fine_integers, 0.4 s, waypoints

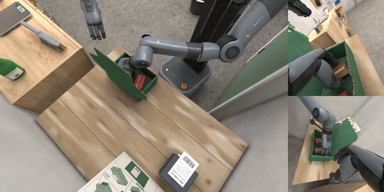R 611 -218 208, 5 -4 -100, 44 90 -1, 40, tips 17 19 123, 26 75 125, 6 75 125, -15 75 121. L 600 -60 35, 0 0 -100, -52 86 0, 40, tips 17 -15 123, 26 -70 124, 6 -72 124, -15 -72 120. Base. Camera 783 318 754, -20 -27 -94, -76 65 -2
61114,-21810,20833,6908,30037,-434,3988,1658,1864,12344,2612,7523,12462,560,7480,12477,-1512,7528,12081,60037,-5970,3457,-8431,30217,50,3967,1690,-1480,12337,2566,-7039,12445,560,-7156,12404,-1482,-7182,12035,0,0,0

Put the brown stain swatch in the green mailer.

61155,-21806,20797,6909,30041,-436,3957,1648,1899,12318,2620,7516,12464,560,7487,12474,-1535,7590,12059,60045,-5948,3456,-8448,30236,78,2945,1695,-1783,12288,2567,-6898,12400,560,-7112,12360,-1482,-7183,12036,-1,1,1
